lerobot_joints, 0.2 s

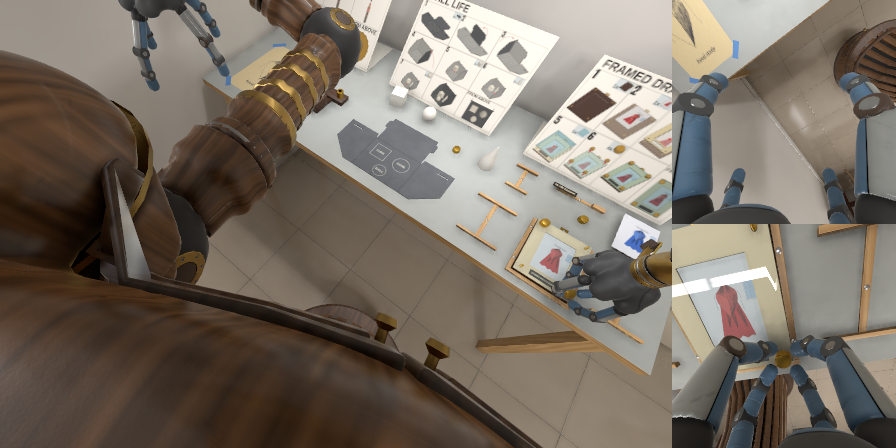R joints 83 88 -113 125 75 -72 -158, 484 -435 37, 0 0 -100, -92 -38 0, 34, tips 0 -27 179, 27 0 178, 0 27 179, -27 0 179. L joints -2 80 67 105 -86 -115 -11, 501 639 318, 0 0 -100, 0 -100 0, 195, tips 0 110 179, 110 0 179, 0 -110 179, -110 0 179. Torso joints 311. Base. Camera 91 27 733, 38 20 -90, 45 -89 0
{"right_j1.pos": 82.7, "right_j2.pos": 88.2, "right_j3.pos": -113.1, "right_j4.pos": 124.5, "right_j5.pos": 74.7, "right_j6.pos": -72.1, "right_j7.pos": -157.9, "right_grip.pos": 17, "right_thumb_x.pos": 0.0, "right_thumb_y.pos": -26.8, "right_thumb_z.pos": 179.0, "right_index_x.pos": 26.7, "right_index_y.pos": -0.5, "right_index_z.pos": 178.4, "right_middle_x.pos": 0.1, "right_middle_y.pos": 27.0, "right_middle_z.pos": 179.0, "right_ring_x.pos": -26.6, "right_ring_y.pos": -0.3, "right_ring_z.pos": 179.1, "left_j1.pos": -2.0, "left_j2.pos": 80.4, "left_j3.pos": 66.6, "left_j4.pos": 105.4, "left_j5.pos": -86.3, "left_j6.pos": -115.0, "left_j7.pos": -10.6, "left_grip.pos": 100, "left_thumb_x.pos": 0.0, "left_thumb_y.pos": 109.7, "left_thumb_z.pos": 178.9, "left_index_x.pos": 109.7, "left_index_y.pos": 0.0, "left_index_z.pos": 178.9, "left_middle_x.pos": 0.0, "left_middle_y.pos": -109.8, "left_middle_z.pos": 178.8, "left_ring_x.pos": -109.8, "left_ring_y.pos": 0.0, "left_ring_z.pos": 178.8, "t1.pos": 310.6, "forward.pos": 0.0, "left.pos": 0.0, "turn_left.pos": 0.0}

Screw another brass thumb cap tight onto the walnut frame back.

{"right_j1.pos": 82.9, "right_j2.pos": 88.1, "right_j3.pos": -113.1, "right_j4.pos": 124.5, "right_j5.pos": 74.8, "right_j6.pos": -72.3, "right_j7.pos": -157.0, "right_grip.pos": 13, "right_thumb_x.pos": 0.0, "right_thumb_y.pos": -21.8, "right_thumb_z.pos": 179.0, "right_index_x.pos": 22.7, "right_index_y.pos": -0.5, "right_index_z.pos": 179.4, "right_middle_x.pos": 0.1, "right_middle_y.pos": 22.0, "right_middle_z.pos": 179.0, "right_ring_x.pos": -21.6, "right_ring_y.pos": -0.3, "right_ring_z.pos": 179.0, "left_j1.pos": -2.0, "left_j2.pos": 80.4, "left_j3.pos": 66.6, "left_j4.pos": 105.4, "left_j5.pos": -86.3, "left_j6.pos": -115.0, "left_j7.pos": -10.6, "left_grip.pos": 100, "left_thumb_x.pos": 0.0, "left_thumb_y.pos": 109.7, "left_thumb_z.pos": 178.9, "left_index_x.pos": 109.7, "left_index_y.pos": 0.0, "left_index_z.pos": 178.9, "left_middle_x.pos": 0.0, "left_middle_y.pos": -109.8, "left_middle_z.pos": 178.8, "left_ring_x.pos": -109.8, "left_ring_y.pos": 0.0, "left_ring_z.pos": 178.8, "t1.pos": 310.6, "forward.pos": 0.0, "left.pos": -0.1, "turn_left.pos": 0.0}
